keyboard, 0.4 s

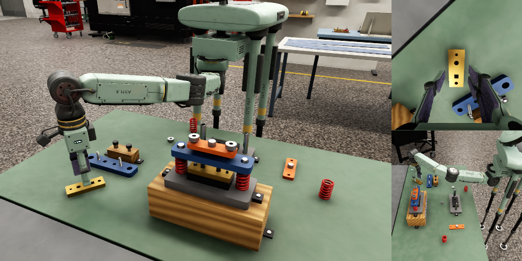R -301 456 624, 1 100 0, -50 0 87, 51. Base. Camera 505, 0 46 89, 100 -1 0

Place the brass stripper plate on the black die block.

> a1 f4
